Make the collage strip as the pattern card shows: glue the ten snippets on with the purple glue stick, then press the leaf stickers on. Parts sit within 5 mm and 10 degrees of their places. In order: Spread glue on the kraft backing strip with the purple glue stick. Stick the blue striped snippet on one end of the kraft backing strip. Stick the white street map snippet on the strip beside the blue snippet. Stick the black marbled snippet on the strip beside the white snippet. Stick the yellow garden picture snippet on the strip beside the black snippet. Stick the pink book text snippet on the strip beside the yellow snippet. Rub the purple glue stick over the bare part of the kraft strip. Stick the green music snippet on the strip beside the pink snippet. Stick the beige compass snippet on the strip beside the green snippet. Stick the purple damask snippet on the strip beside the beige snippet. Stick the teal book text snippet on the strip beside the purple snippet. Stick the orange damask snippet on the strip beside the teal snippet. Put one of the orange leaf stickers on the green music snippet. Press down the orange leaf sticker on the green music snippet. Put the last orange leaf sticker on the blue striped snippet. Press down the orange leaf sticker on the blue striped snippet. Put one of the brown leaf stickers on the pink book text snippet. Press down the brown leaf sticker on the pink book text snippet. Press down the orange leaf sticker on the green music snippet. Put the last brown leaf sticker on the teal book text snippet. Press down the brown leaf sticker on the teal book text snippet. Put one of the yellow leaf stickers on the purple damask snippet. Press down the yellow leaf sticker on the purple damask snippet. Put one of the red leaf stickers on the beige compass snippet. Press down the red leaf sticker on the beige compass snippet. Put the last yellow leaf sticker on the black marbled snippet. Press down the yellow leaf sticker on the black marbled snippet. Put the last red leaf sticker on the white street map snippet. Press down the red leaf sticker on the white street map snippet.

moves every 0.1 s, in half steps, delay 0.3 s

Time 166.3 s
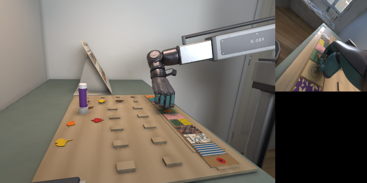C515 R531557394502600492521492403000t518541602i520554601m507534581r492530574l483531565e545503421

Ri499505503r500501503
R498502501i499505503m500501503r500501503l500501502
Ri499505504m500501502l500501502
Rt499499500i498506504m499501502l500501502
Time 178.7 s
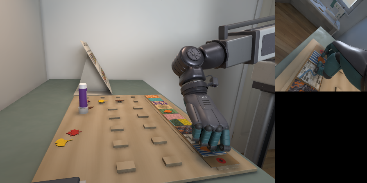C515 R545557333500600500525500403002t518531604i518564605m507533572r492529566l483531558e557501369

Rt499501499i500497499r500500499
Rt500501500i500501500r500500499
Rt500499500r499500500
Ri500501500r499500500
Rt500498500i500502500m500500502r500500501l500500501
Rt500497500i499503500
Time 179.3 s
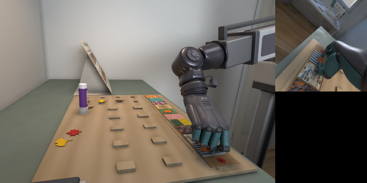C515 R545557333500600500525500403002t517531604i518564605m507533572r492529566l483531558e557501369

Rt500495500i499505500m500500503r500500502l500500502
Rm500502507r500502505l500500505
Rm500502508r500502505l500500504
Rm500502506r500502505l501500506
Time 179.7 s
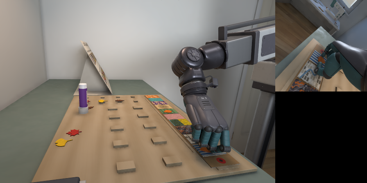C515 R545557333500600500525500403006t518528604i518567605m507533574r492529567l482531559e557501369

R496496505503500500500i500501501l501500505
R496488511508500501500m500501503r500501503l500501503
R493484518515500504500r500500502l500501503
R491486527524500505500m500501503r500500502
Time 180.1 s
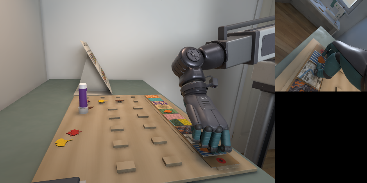C515 R545557333500600500525500403012t518525604i517570605m507535582r492531573l482530565e557501369

R491492524522500506500i500499500m499501503l500501502
Rr499500502l500501502
R498498504l500501502
Rm500500501l500501502
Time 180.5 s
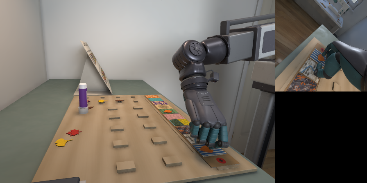C515 R544554338497599512525513404013t518525604i517571606m507536585r492531577l482531568e557496367

hold
hold
R497508500
R499514498
R499516498
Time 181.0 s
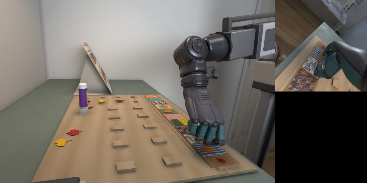C515 R543554339496599515525516404013t518525604i517570606m506536587r491531579l482532570e557496367

R498514501
R498512501
Ri499502502
hold
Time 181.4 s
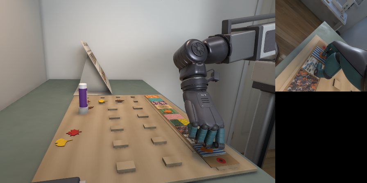C515 R543556339496599515525515404012t518525604i518569604m506536587r491531579l482532570e557497366

Ri499504503
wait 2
R498498504t499497500i498509503
R496488505t499496501i498512504
R489480508502506499500t499496501i498512503
R479478516502516499500i499506501
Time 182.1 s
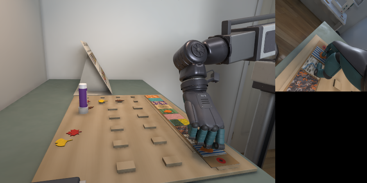C515 R543556338496599514525515404012t517525604i518568604m506536587r491531579l482532570e557497367

R460484530500532500500i500498498
R444492545500544500500i501495498
R431498555500556500500
R425500560503562500500
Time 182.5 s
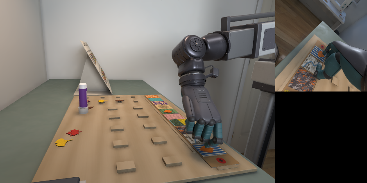C515 R541552341498599515517516403022t516521605i516580607m506536587r491531579l482532570e555494370

R422500562503564500500
R420500563501564502500
R420500563501564502500
R420500563501564502500
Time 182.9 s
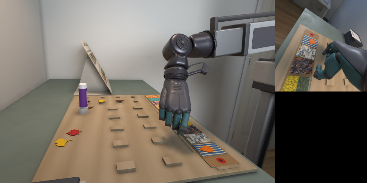C515 R529552350504599515483516403020t516520605i517576605m506536587r491531579l482532570e551494378

R420500563503564500500
R421500565503564500500
R421500565501564502500
R421502565501566502500
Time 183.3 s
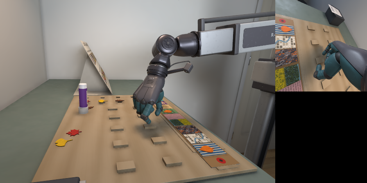C515 R511552365511599512437516424020t516520605i517576605m506536587r491531579l482532570e542494388

R422502562503566500500
R422500562503564500500
R421500565503564500500
R423502564503564500500
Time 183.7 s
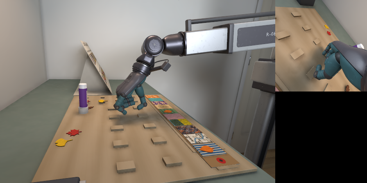C515 R495552378516598506410517460020t516520605i517576605m506536587r491531579l482532570e533494393

R419502559503562500500
R417500550503554500500
R419500529503536500500
R426500506501520502500
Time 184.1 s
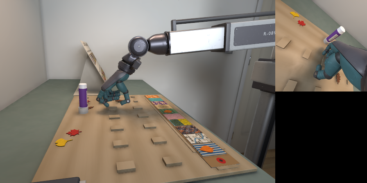C515 R479552390518598498402518504020t516520605i517576605m506536587r491531579l482532570e519494397

R440500493
R456500491
R475500494
R492500496501500502500
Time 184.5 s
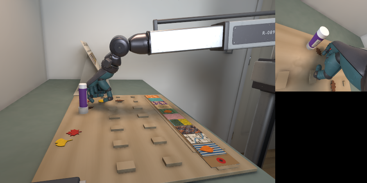C515 R463552395518598494405518527020t516520605i517576605m506536587r491531579l482532570e505495396

hold
hold
hold
R501514502
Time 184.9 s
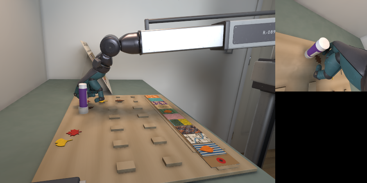C515 R458552394517598495405518527020t516520605i517576605m506536587r491531579l482532570e502495395

R501526502
R501526502
R502518499
R514510495
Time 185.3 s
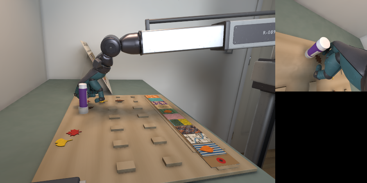C515 R459553394517598495405517527020t516520605i517576605m506536587r491531579l482532570e502497395

R527504492
R533502490
R534502489
R534502489
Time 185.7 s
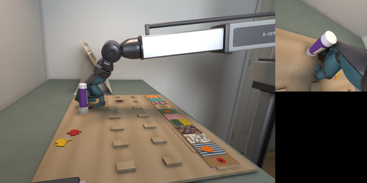C515 R460556393516599495405517527020t516520605i517575605m506536587r491531579l482532570e505499394

R531502491
R521502494
hold
hold
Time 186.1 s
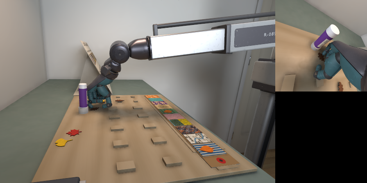C515 R468556391516599495405517527020t516520605i517575605m506536587r491531579l482532570e512499392

hold
R496494501t500503499i500497501
R494484502i500498500r500500499
R494476502501506502500t501511497i502489496m500499497r501499496l501499498
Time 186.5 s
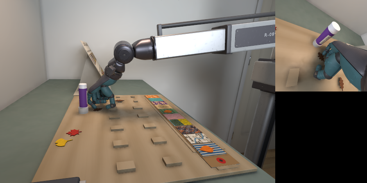C515 R469556391516599495405517527020t516520605i517575605m506536587r491531579l482532570e513499392

R494476499502514506500t502519493i504480490m500498496l501499496
R493484498503524508500t501500500i500499501m500501501r501500500l500500501
R492492499504530509500r500500502
R492498499506532511500l500501502
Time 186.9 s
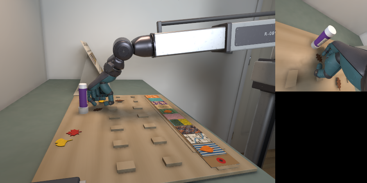C515 R468552391514599495406515532003t517531602i519564602m506535584r492531576l482532568e513496391

R493500498507532512500l500501501
R493502498508532511500
R492508499507530510500
R494518499508524507500
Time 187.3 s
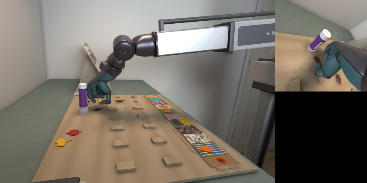C515 R467551391507600496413508549012t518526604i517570605m506537587r492531578l482532570e513496387

R496524498505516504500
R497516500502508503500
hold
hold
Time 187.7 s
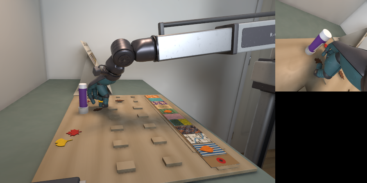C515 R465554390500600500424500565013t518525604i517570606m506537587r492531579l482533570e513499381

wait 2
R499512498500496500500t500503500i500496500
R500522497500494500500t500505500i501495499
R502518499i501495499
R500506500499498498500t500503500i501495499
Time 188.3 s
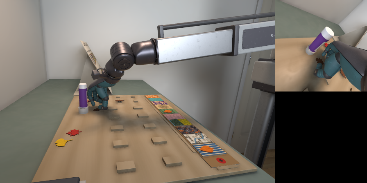C515 R465555390499600500426499567013t518525604i517570606m506537587r492531579l482533570e513502380

Rt500502500i500496500
Rt500502500i500496500
R500502500t500502500i500496500
Rt500503500i501496500
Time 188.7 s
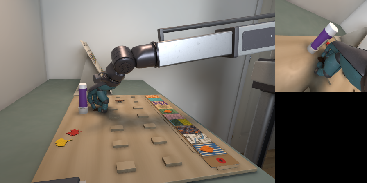C515 R465558390500600500424500565005t518530604i518564604m506537587r492531579l482533570e513504380

Rt500500499i500499500m500499499r500500499
Rt500503498i500497498m500498496r500499497l501499498
Rr500499496l501499496
Rt500504498i501495498m500498496r500499496l502499496
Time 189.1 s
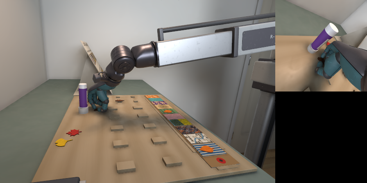C515 R465558390500600500424500565003t518531604i519562604m506536587r492531578l482533570e513503380

Rm500498496r500499496l502499496
Rm500498496r500499496l501499496
R498500501m500499496r500499496l501499496
Rm501499496r500499496l501500497
R498498501i501495498m501499496r500499496l500500498
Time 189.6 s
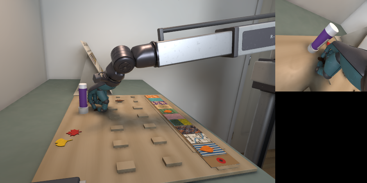C515 R465558390500600500424500565001t518532604i519562604m506534581r492530574l483531565e513504380

R498492501t500502498i501496498m500500497r500500497
R498488501i500496498l500500501
R500488500m500501501r500501499
R500488500t499501499l500501503
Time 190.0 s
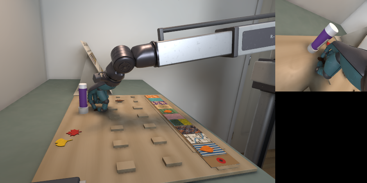C515 R465557390500600500424500565000t518532604i519562605m507532576r492528570l483531561e513503380

Rm500501502r500501500
hold
hold
R506488498500492500500
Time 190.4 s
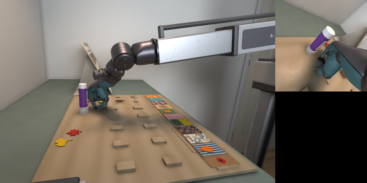C515 R465555390500600500424500565001t518532604i518562605m507533576r492529569l483531561e513501380

R516478498500482500500
R528480497500472500500
R533490497500466500500
R538498497500464500500
